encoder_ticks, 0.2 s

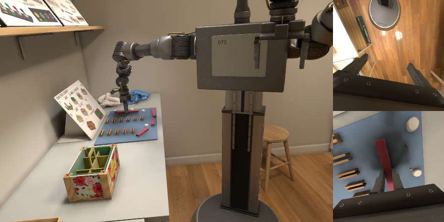R joints 101 95 119 62 53 16 -7, -138 -779 38, 0 -1 -100, -91 -41 0, 20. L joints 141 26 -99 129 -69 44 -162, 356 150 439, 0 0 -100, 0 100 0, 110. Torso joints 766. Base. Camera 1134 149 576, -84 -41 -34, -41 91 -8
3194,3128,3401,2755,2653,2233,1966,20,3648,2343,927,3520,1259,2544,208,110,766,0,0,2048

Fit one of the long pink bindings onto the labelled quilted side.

3140,3026,3359,2887,2728,2147,1949,0,3647,2343,925,3517,1258,2543,204,110,766,0,0,2048
